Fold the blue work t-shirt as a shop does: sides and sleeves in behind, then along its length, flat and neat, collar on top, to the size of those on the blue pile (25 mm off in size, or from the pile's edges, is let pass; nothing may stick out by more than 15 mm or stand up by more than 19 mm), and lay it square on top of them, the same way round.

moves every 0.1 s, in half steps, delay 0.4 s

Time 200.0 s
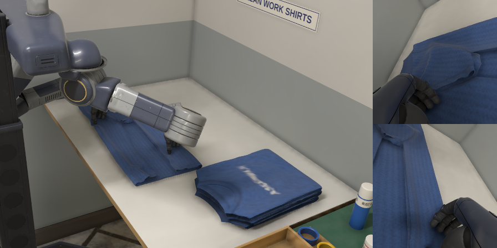C529 R499721606500600502512498599034t514524624i521573626m503573625r488573622l472575609e509643507 L425721654501600501463501407036t515480624i521428626m503428626r487427622l473425609e354685580

R486504485500514500500t501496500 L514502520500514500500t500498500
R488504487500514500500t501496501 L515502522500514500500
R488504487497516500500 L518502522500516500500i500498499
R488504487497516500500i500499499 L522502523500516500500
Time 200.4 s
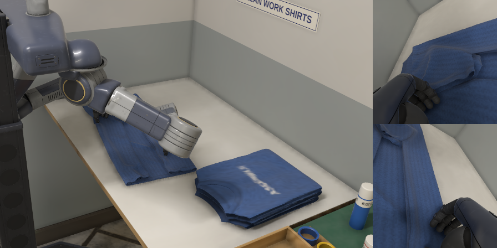C529 R497721603500600502520498598035t515522624i521573626m504572625r488573622l472575609e506649503 L427721658501600502455502411036t515480624i521428626m504428625r487427622l473425609e356688584

R488504490500516500500 L523502525500516500500
R488504490500516500500m500500501 L523502525500516500500
R488504490500516500500m500501500 L523502525501516499500
R488504490500518500500 L526502525501516499500i500500501m499499500
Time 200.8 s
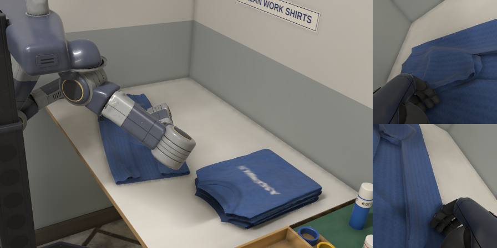C529 R495721601500600502531498595036t515521624i521572626m504572625r488573622l472575609e503655499 L431721662501600501445501416036t515479624i521428625m504427625r487427622l473425609e360692589

R488504490499518499500i500501501m499500500 L530502524500518500500
R488504490499518499500m499500500e483522499 L532502522500518500500
R489504488500518500500 L535502519500518500500
R490504487500518500500 L538502517500518500500
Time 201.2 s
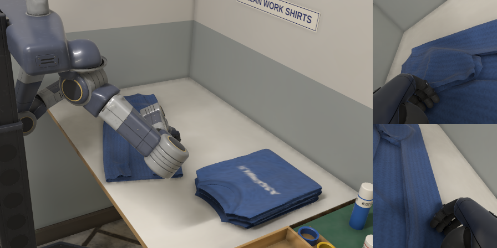C529 R492721599501600502541498591036t515521624i521572625m504573625r488573622l472575609e498661497 L436721668501600501436502423036t515479624i521427625m504427625r487427622l473425609e366696596

R492504488499514501500 L529502514501514499500t500500501i501500500
R496504493499508501500 L514502506
hold
Rm501500500
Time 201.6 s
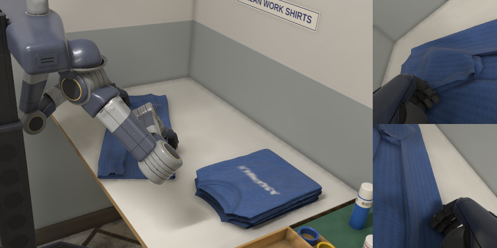C529 R490721597501600502553498585036t515521624i521572625m503573625r488573622l472575609e495666497 L444721672501600501427501432036t515479624i521427626m504427625r487427622l473425609e372699603

Li499500500m501500501
L500494500t500498500
Rm500499500 L500480500t500498499
L499466499
L499458499t500500499m500500499
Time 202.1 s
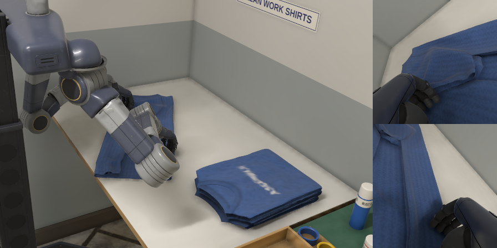C529 R490721596500600502557498582036t515521624i521572626m504573625r488573622l472575609e493668497 L447721674501600502424502435037t515480625i522427626m504427625r487427622l473425609e375700607

L500462500t500501500
L501476499
L508486500
L521492502
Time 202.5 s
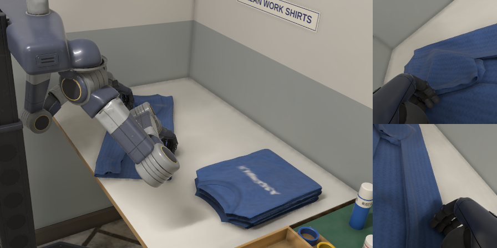C529 R490721596500600501557499582036t515521624i521572626m504572625r488573622l472575609e493668497 L447717674501600502424502435035t515478625i521427626m504427626r487427622l473425609e376700608

Rt500497500 L538496503
L554496504
L565496505
L575498507
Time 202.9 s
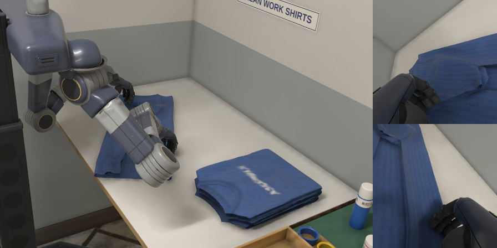C529 R490721596500600501557499582036t515521624i521572626m504573625r488573622l472575609e493668497 L448711674502600502424502435036t515479625i521427626m504427625r487427622l473425609e379701612

Ri499501499 L579498508
Rt500498501 L580498507
L576498505
Rt500499500i500501500r500497500l500497500 L566498506
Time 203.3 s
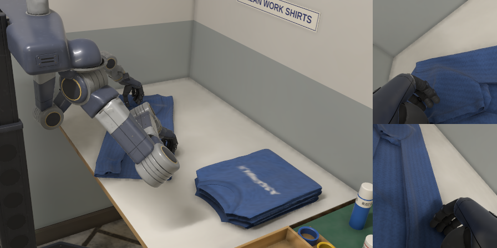C529 R490721596501600501557499582037t515521624i521572626m504572625r488573622l472575609e493668497 L459710675501600502424502435036t515479625i521427626m504427625r487427622l473425609e385701619

Rt500505499i501498500m500498499r500494500l500494500 L554496504
Rt500509498i501496500m500497499 L538498503
L524502502
Rt500506499m500498500 L510508502
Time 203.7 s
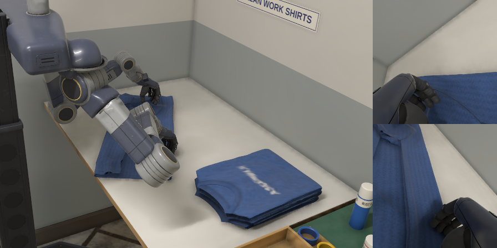C529 R490721596500600501557499582037t515521625i520573625m504572625r488573622l472575609e493668496 L477710677501600501424502435036t515479625i521427626m504427625r487427622l473425609e396699629

Rt500501500r500499500l500499500 L501520499
Rt500499501r500498500l500498500 L499534499
Rt500498501i500500501 L497540500
Rt500498501 L497540500
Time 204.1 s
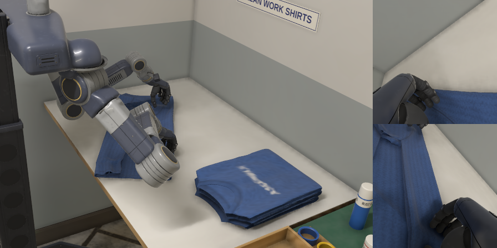C529 R490721596500600501557499582028t515527623i521570625m504570624r488567622l472570609e493668496 L486710678501600502424502435036t515479625i521427626m504427625r487427622l473425609e402696633

Rm500499501l500499500 L497530500
Rm500498501r500499500l500498500
Rr500498500
Ri500499500 L499504499t501500500
